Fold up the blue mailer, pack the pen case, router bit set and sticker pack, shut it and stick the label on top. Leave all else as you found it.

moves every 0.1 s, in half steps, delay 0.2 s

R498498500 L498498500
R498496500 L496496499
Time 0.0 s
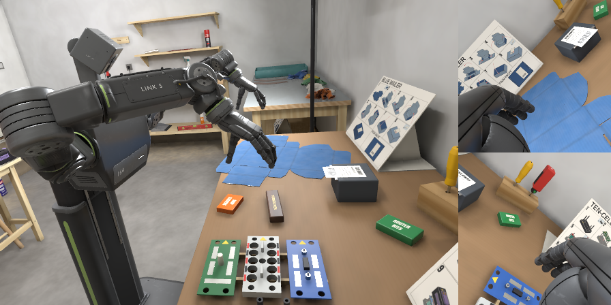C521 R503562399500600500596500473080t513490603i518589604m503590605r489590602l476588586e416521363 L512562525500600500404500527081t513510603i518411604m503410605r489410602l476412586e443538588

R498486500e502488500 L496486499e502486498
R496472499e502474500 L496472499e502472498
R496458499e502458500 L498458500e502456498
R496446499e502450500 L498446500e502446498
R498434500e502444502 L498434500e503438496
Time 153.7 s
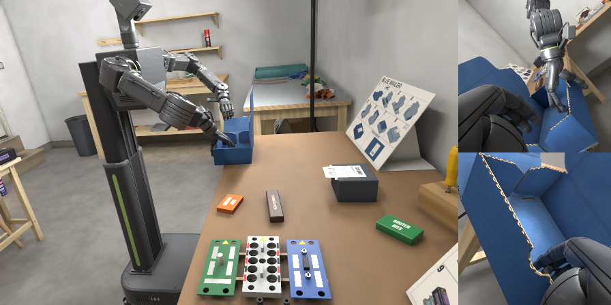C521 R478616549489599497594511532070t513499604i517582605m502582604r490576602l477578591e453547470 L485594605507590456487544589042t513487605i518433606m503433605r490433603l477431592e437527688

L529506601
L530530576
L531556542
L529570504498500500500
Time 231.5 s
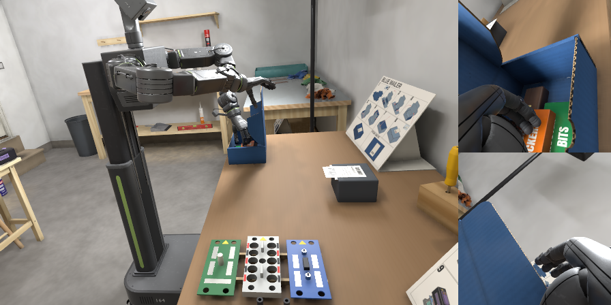C521 R526554533552582523566444551080t513489603i518589604m503590605r489590602l477588586e448523448 L500608555498600503444496583040t513487604i517434605m504434605r489433602l477432592e488519634

R518544514 Lm500499501
R502536504
R492526501500502498500
R486520502
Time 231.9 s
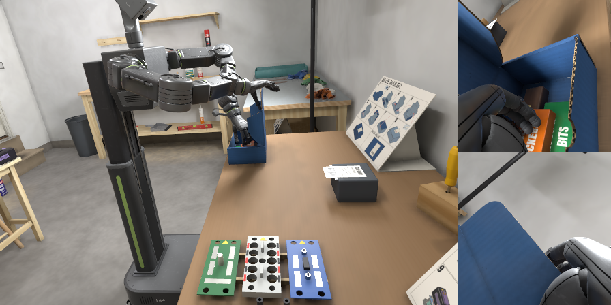C521 R531560543555581521568442545080t513489603i518589604m503590605r489590602l477588586e456531457 L500608555498600503444497583040t513487604i517434605m504434605r489433602l477432592e488519634

R482518502500500496500 Li500495501
R480520502 Lm500499501
R480526502500500496500i500499500
R482532502501500492500 Li500496500
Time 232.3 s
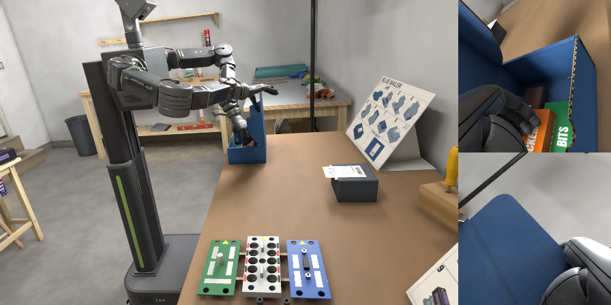C521 R529563543557580521567441544080t513489603i518590604m503590605r489590602l477588586e455535457 L500608555498600503444497583040t513487604i517434605m503434605r489433602l477432592e488519634

R482542502500500484500 Li500497500
R484552504499500476500
R490560501498500466500i501499501e469578507 Li501498500m500501501
R496552500497498458500 Lm500501501
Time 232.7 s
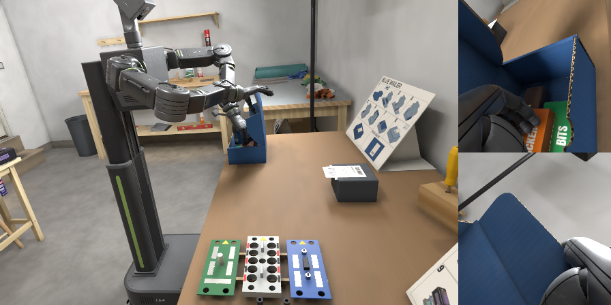C521 R525565544561577519564438545080t513489603i517590604m503590605r489590602l476588586e453538456 L500608555498600503443497582042t513487604i517432606m503433605r489433602l477432592e488519634

R496544500497498454500 Li501498501
R500540500497498452500i500498501
R506542499495500452500e471568525
R508540499496500460500i501494502
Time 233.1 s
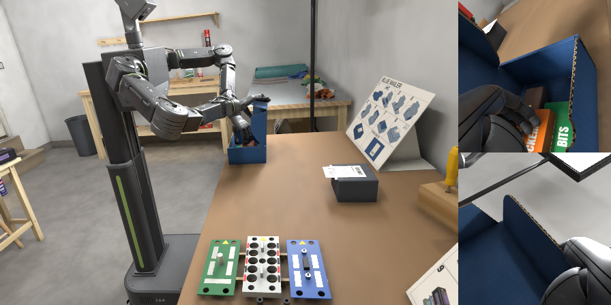C521 R524572544576562518549426547080t513489603i518591603m503590605r489590602l477588586e447551457 L500608555498600503444497583040t513487604i518434605m504434605r489433602l477432592e488519634

R506530501i502491503
R504520502497498490500i503488504m501497500
Ri503485506m501495501 Li501498500
Ri503483506m502494501 Lm499500500
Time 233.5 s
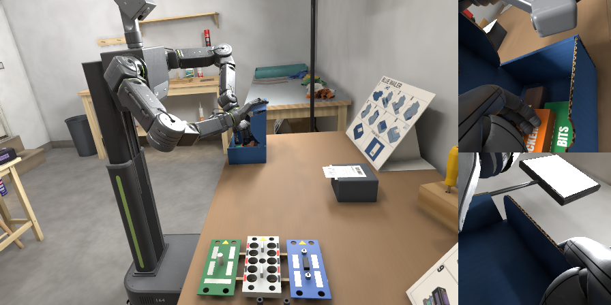C521 R525576544589542517530417548080t513489603i516598600m502594604r489590602l477588586e443560461 L500608555498600503444497582040t513487604i518434606m504434606r489433602l477432592e488519634

Ri503481507m502493501
Ri504479507m502492501
R502512500i504478507m502492502 L496514504
R486498504496502515500i504478507m502491502 L498494504
R467480508495504529500t500503501i504476507m502488502r500497500l500498501 L497468506502498504500t500502500i501496500m500498501r500499500l500498500
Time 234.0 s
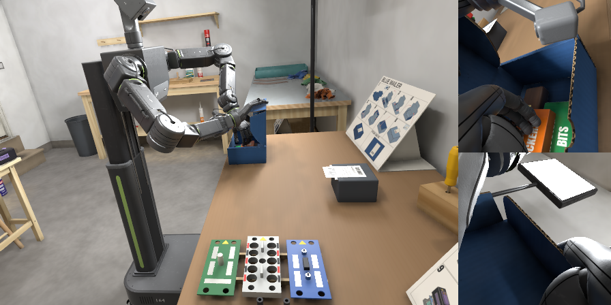C521 R525576544590540517528417548080t513489603i516597601m502593604r489590602l477588586e443561461 L500608555498600503443497582040t513487604i518434605m503434605r489433602l477432592e488519634

R453462513492504541500m502488501 L490438523496494504500t500505500i501493500m500494501r500495500l500496500
R451452515493504545500i504479506m502490501e528438479 L479416547491486507500t500502500i500499500m500498500r500498500l500498500
R460444519491504547500m501495500 L476426575483478510500t500507500i499497500m500494499r500494500l500494500
R472440519491504545500i501489502m499504500 L482450593477472513500t500507500i499496500m501494499r500494500l500494499e443488625
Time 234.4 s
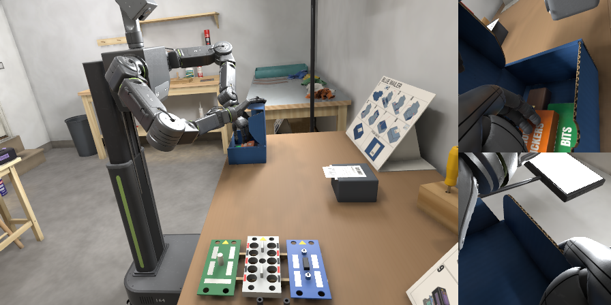C521 R521573544585551515539421548080t513491604i518589604m504584606r489588603l477585587e443558459 L500603556497600503442495582045t513488604i519430605m503432606r489432602l477430592e487515636

R482436520493504545500i501496500m499507499 L493476601473470513500r500494500
R488434521493504545500i498506499m499506499 L501492604471468515500t500501500i500499500m500499500r500499500l500499500e416532628
R496434523495506545500i497512498 L519500599471468515500t500505500i500496500m500496500r500495500l500496499
R503434524493506543500i497511498 L538504590471466515500t500506500i500495500m500495500r500494500l500495498
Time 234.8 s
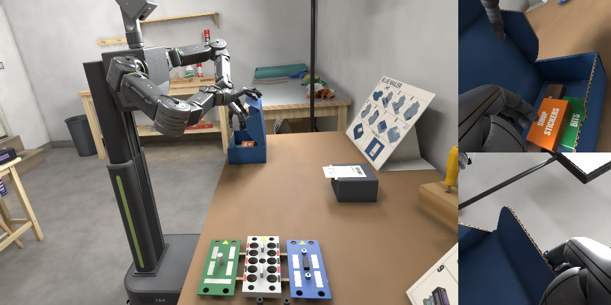C521 R515564547568572510560437549073t513492604i521573608m504584606r489587602l477584588e451546458 L497593570491599490431501572058t513496604i518425605m504425605r489425602l477424591e478512656

R509438525495506543500i498506498e555420538 L559506580473466515500i500495500m500495500e444518557
R515444527495504545500 L576508572473466515500t500501500i500499500m500499500r500499500l500499499
R525458527495504545500i500502499e545428545 L589512559473466513500t500505500i500495500m500495500r500495500l500496498
R539476528495504543500i500501500e544432555 L599518543473466513500t500506500i500494500m500494500r500495500l500495498
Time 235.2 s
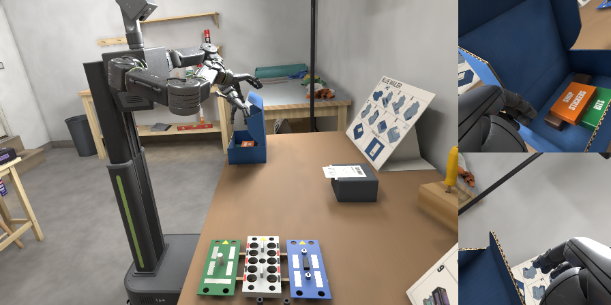C521 R515553551547588505576457549080t513492604i518585606m504586605r489587602l477584588e462532463 L502593585486595470418506557068t513501604i518420606m503421605r489419602l477420590e465517672

R549494525496506539500e538446556 L607524524471466513500
R555508520498506534500 L614528508471466513500i500499500m500498500
R556522516499504528500 L616532489473468513500t500504499i500497499m500495500r500495500l500496498
R553532510498502522500 L612536474475468511500
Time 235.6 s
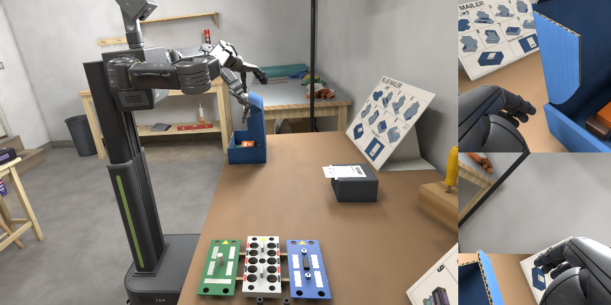C521 R521548556523597501586480548080t513492604i517587605m504586605r489587602l477585587e469520472 L519596593486587452408506538080t512507604i518414605m503415605r489415602l477416588e466517671

R539528506500502514500 L606538454477470511500
L598538437479472510500m500499500
R504506500 L571534428485478508500
R498502496500500498500 L538528423490486503500
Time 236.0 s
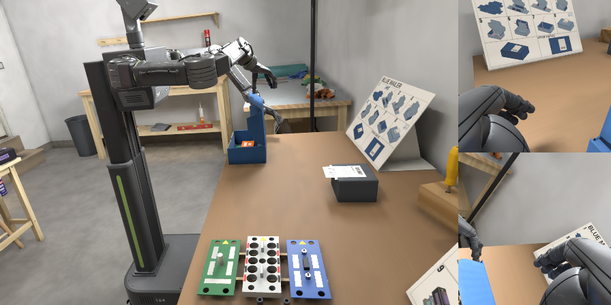C521 R530553559507600499588494546080t513492604i517586605m504586605r489587602l477585587e473520480 L539602590490576436402503519081t512510603i518411604m503410605r489410602l477412586e477521658

L504522423494492501500
L484518425
R496498500 L482512446
L487506471
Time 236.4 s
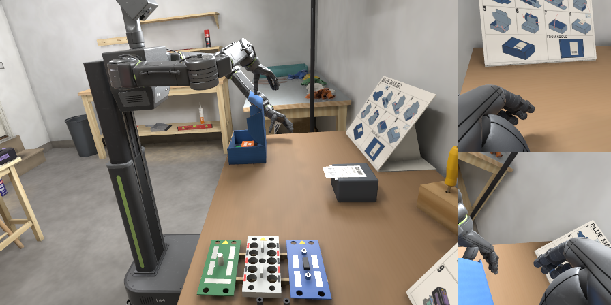C521 R531553559507600499589495546080t513492604i517586605m504586605r489587602l477585587e474520481 L549607578493571430400500510081t512511603i518411604m503410605r489410602l477412586e483530646

hold
hold
hold
hold
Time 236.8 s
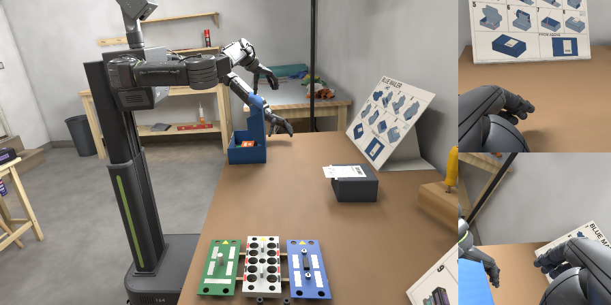C521 R531553559507600499589494546080t513492604i517586605m504586605r489587602l477585587e474520481 L547609571494571429400500509081t512511603i518411604m503410605r489410602l477412586e480540647

hold
hold
R496498496 L492498497
L490498497
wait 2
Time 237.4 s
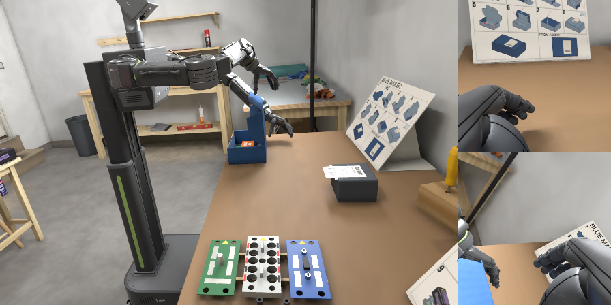C521 R531553559507600499589494546080t513492604i517586605m504586605r489587602l477585587e474520481 L547609571494570429400500509081t512511603i518411604m503410605r489410602l477412586e480540648

hold
R498500498
R496502498500500502500
R482514500501500510500 L491498495
R468528502502500518500 L489498493
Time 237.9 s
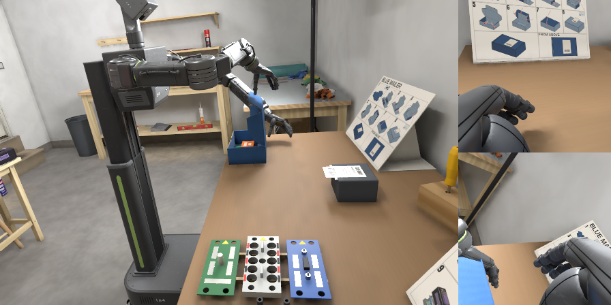C521 R531553559507600499589494546080t513492604i517586605m504586605r489587602l477585587e473520480 L547609571494570429400500509081t512511603i518411604m503410605r489410602l477412586e479541648

R458540505502500522500 L485498492
R456546505502500520500e498510496 L487498493
R460552504e497500494 L489498495
R466556504e497504494
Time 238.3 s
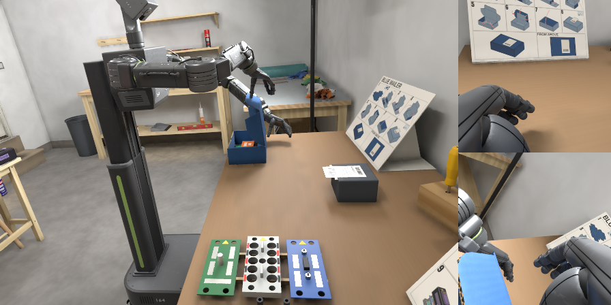C521 R525558559497600500589503546080t513492604i517586605m504586605r489587602l477585587e473522480 L546609570494571429400500509081t512511603i518411604m503410605r489410602l477412586e478543649

R468558506e498514496
R467556508e498524500
R463552512e498528502
R457548515t500503501
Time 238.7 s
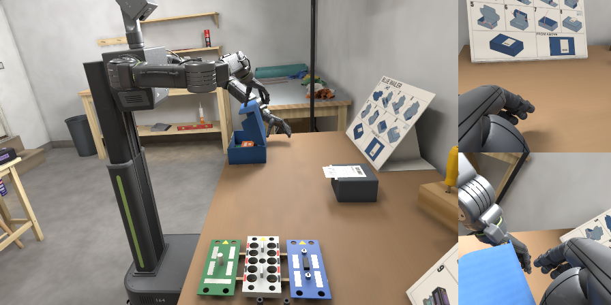C521 R519568560493600500589506546080t513490603i517586605m504586605r489587602l477585587e473523479 L545609570494571429400500509081t512511603i518411604m503410605r489410602l477412586e477545650

R456548517t500505501
R458548519t501507502
R460552521502500498500t502509503
R466554520501500494500t502510503
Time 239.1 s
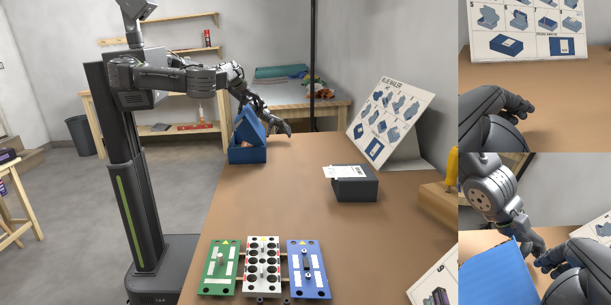C521 R512576562493600500589506546080t511487602i517586605m504586605r489587602l477585587e472527479 L545609570494570429400500509081t512511603i518411604m503410605r489410602l477412586e477545650

R470552517501500490500t501510503
R475548513498500486500t501510503
R481542508498500484500t500506502i501498501m500498501r500496500l500498501
R483538506498500482500t499508502i501495501m500497500r500494500l500497502
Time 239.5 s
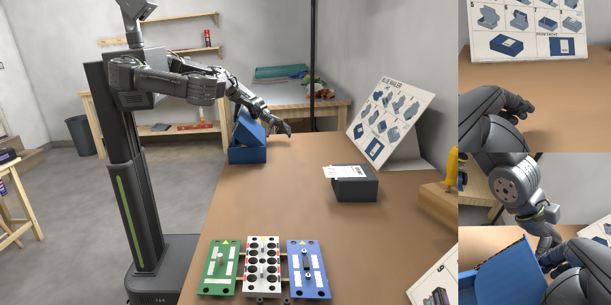C521 R507585566496600500589503546080t513490603i517588605m504586605r489587602l477585587e472533480 L545609570494570429400500509081t512511603i518411604m503410605r489410602l477412586e477545650

R484536504498500478500t498507502i501493502
R484536504495500476500e495526509
R484536502495500474500t496507502i502495502
R484534502496500478500t497505501i501497501
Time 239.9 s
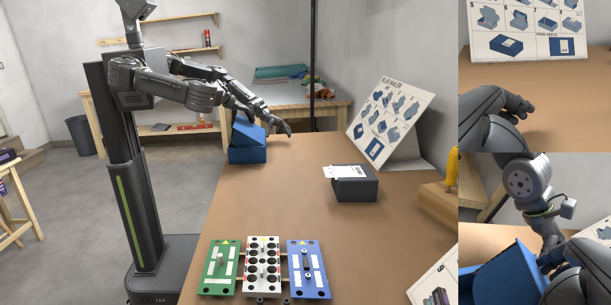C521 R504591567509600500589492545080t514490603i516588604m504584605r489582602l477582589e471539481 L545609570494570429400500509081t512511603i518411604m503410605r489410602l477412586e477545650

R485530506498498496500t499502500i500499500
R485522508500498516500t501500500i499500500m501500500r500501500
R476518499501498526500t500499500i500502499m500501500r500502500l500501499
R466514486503498526500i501503499m501502500r500503500l500502499
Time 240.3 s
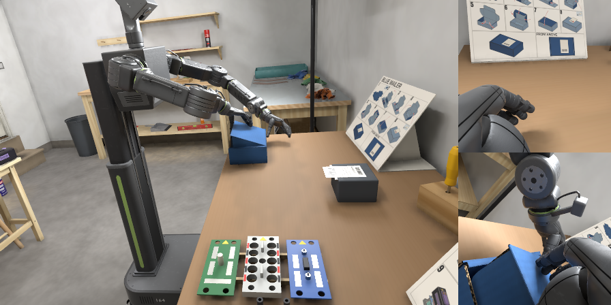C521 R502596567518598498588484545080t515489603i515587605m503585605r489581602l477582589e469544482 L545609570494570429400500509081t512511603i518411604m503410605r489410602l477412586e477545649

R455514473502500520500
R450516465502500516500
R456518469501500512500
R467518473m500497501
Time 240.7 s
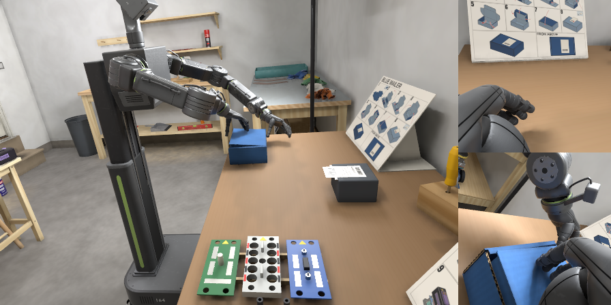C521 R496599565505600500589496546080t514489603i516589604m504590604r489584602l477584588e468544479 L545609570494570429400500509081t512511603i518411604m503410605r489410602l477412586e477545650

R482512484m500496501
Re500494496
R496504496498500502500m499493502
Rm499492502
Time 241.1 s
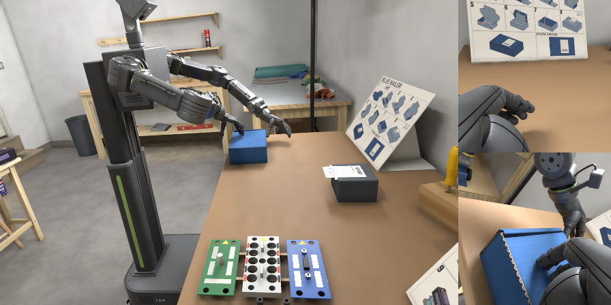C521 R490601561501600501589499546080t514488603i516589604m504592604r489584602l477584588e465546475 L545609570494570429400500509081t512511603i518411604m503410605r489410602l477412586e477545650

Rm499491502
Rm499490502
Rm499489502
Rm499488502
Rm500487502 L498498498
hold
Rm500487502
hold
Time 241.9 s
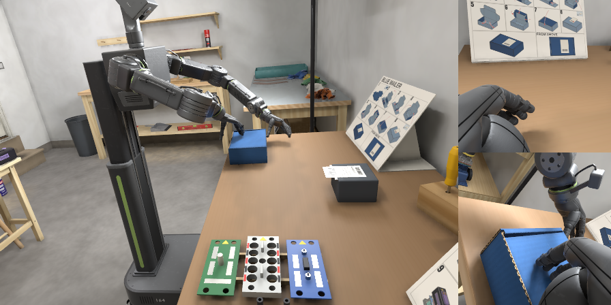C521 R490601561501600500589499546080t514488603i516589604m503590604r489584602l477584588e465544475 L545609570494570429400500509081t512511603i518411604m503410605r489410602l477412586e477545649

Rm500487502
hold
R498490498 L499486508500494496500t500495501i500505501m500506500r500506500l500504502
R498462498 L507464529498486486500t500489501i500511501m500511500r500511500l500508504
R505442487500502500500t498506501i502495501m500494500r500496500l500498501 L515442559502482478500i500511501m500512500r500511500
R517438468500506496500t498511501i502490501m500497499r500490500l500494503 L513428583511490473500t500488500i500511500m500512500r500511500
